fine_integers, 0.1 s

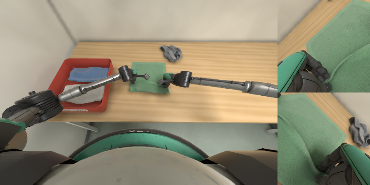R 453 -182 821, -1 0 -100, 99 13 -1, 5, tips 15 34 125, 22 53 126, 4 55 126, -12 54 122, -28 58 110. L 490 34 822, 1 0 -100, -99 14 -1, 7, tips 14 -33 126, 22 -55 127, 4 -54 128, -13 -49 122, -28 -55 109. Base. Head 0 57. Camera 93 0 1355, 49 0 -87, 0 -100 0
45304,-18209,82088,-20721,-23575,110,545,1519,3362,12549,2164,5339,12642,366,5474,12597,-1222,5374,12168,-2793,5761,10972,48952,3377,82153,-20602,23608,-103,714,1433,-3265,12603,2155,-5517,12658,372,-5440,12752,-1280,-4927,12219,-2778,-5505,10933,0,0,0,-7,9991

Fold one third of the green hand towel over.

45064,-18232,81944,-20710,-23547,139,0,1523,3962,12443,2126,4740,12492,365,4823,12500,-1222,4875,12168,-2793,5162,10872,48651,3480,81899,-20606,23611,-79,0,1496,-4082,12391,2122,-4905,12525,376,-5012,12491,-1273,-4744,12162,-2778,-5005,10933,-23,3,-1,2,9990
